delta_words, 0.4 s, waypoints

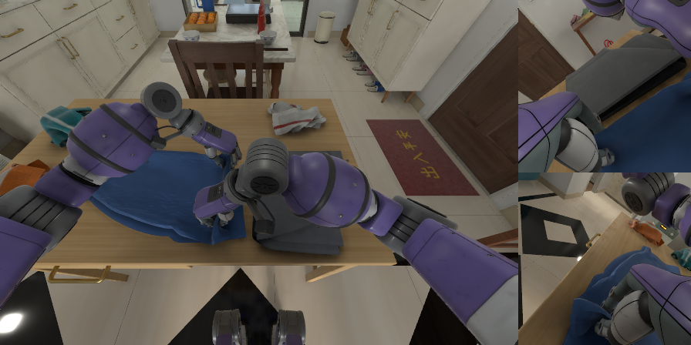R -93 414 152, 0 100 0, -100 0 0, 0, tips 16 44 123, 20 58 126, 2 56 126, -13 51 122. L -95 408 316, -1 100 0, -100 -1 0, 1, tips 15 -41 123, 21 -58 126, 4 -57 125, -13 -52 122. Base. Head 0 54. Camera 1216, 0 81 58, 100 0 0

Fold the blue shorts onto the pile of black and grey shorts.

R right 5 down 9t501514493i500486494m502494497r500504499 L right 4 down 7 tipaway 0 close 1t507462477i498526487m501513493r500501500 B500500500
